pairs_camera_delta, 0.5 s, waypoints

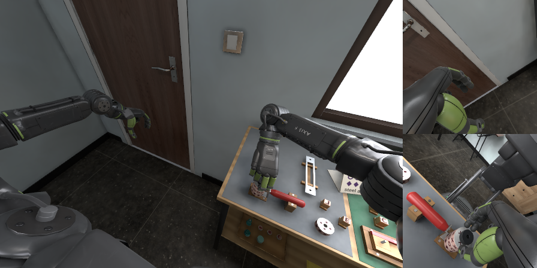R 211 158 542, -1 74 68, -26 65 -71, 33, tips 15 23 124, 23 71 125, 6 71 125, -10 40 66, -21 39 60. L -266 -15 695, 1 74 67, -45 60 -66, 60, tips 15 -9 125, 24 -84 125, 6 -84 126, -10 -40 66, -22 -39 59. Base. Camera 562, 0 -74 -67

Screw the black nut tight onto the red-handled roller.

R: position x=+0 y=-2 z=+2 rotation rx=+0.2 ry=-43.4 rz=-41.0 grip=+1 thumb thumb_x=+0 thumb_y=+0 thumb_z=+0 index index_x=+0 index_y=+0 index_z=+0 middle middle_x=+0 middle_y=-1 middle_z=+0 ring ring_x=+0 ring_y=+0 ring_z=-1 little little_x=+0 little_y=+0 little_z=+0 | L: position x=+0 y=+0 z=+0 grip=+1 thumb thumb_x=+0 thumb_y=+0 thumb_z=+0 index index_x=+0 index_y=-1 index_z=+0 middle middle_x=+0 middle_y=+0 middle_z=+0 ring ring_x=+0 ring_y=+0 ring_z=+0 little little_x=+0 little_y=+0 little_z=+0 | base forward=+0 left=+0 turn_left=+0.0
